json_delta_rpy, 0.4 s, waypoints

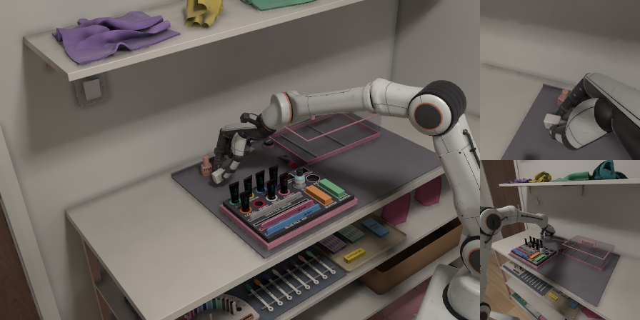R 812 -23 64, 21 41 -89, 89 -45 0, 5, tips 21 48 176, 22 85 178, 10 64 89, -14 60 80, -31 59 72. Base. Camera 47 1097 931, 45 -72 -52, -86 -51 -5

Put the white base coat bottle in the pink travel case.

{"arm": {"position": {"x": -3.5, "y": 2.7, "z": 2.6}, "rotation": {"roll": -15.4, "pitch": 7.6, "yaw": -1.2}, "grip": 0.00, "thumb": {"thumb_x": 2.2, "thumb_y": 24.8, "thumb_z": -8.1}, "index": {"index_x": 4.0, "index_y": -23.9, "index_z": -8.9}, "middle": {"middle_x": 0.0, "middle_y": 0.6, "middle_z": -0.6}, "ring": {"ring_x": 0.0, "ring_y": 1.4, "ring_z": -0.7}, "little": {"little_x": 0.2, "little_y": 0.7, "little_z": 0.2}}, "base": {"forward": 0.1, "left": 0.1, "turn_left": 0.0}}
